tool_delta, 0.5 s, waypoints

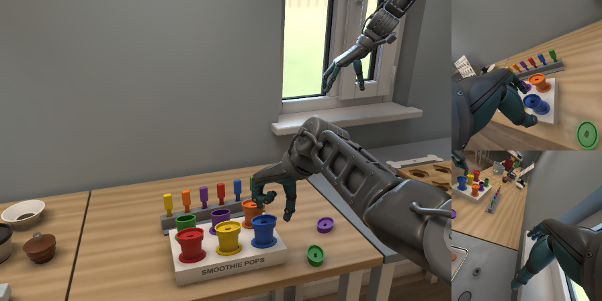R 386 274 1121, 0 100 0, -100 0 0, 96, tips 15 -12 123, 21 106 124, 4 106 125, -13 107 122. L 90 425 640, -2 100 0, 75 2 -66, 37, tips 14 -11 125, 15 -83 125, 7 -43 74, -10 -40 66. Base. Camera 568, -1 40 92, 100 4 0

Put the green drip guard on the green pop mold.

R500500500 L565574554496500450501t500500500i500499500m500500500r500501499 B500500500
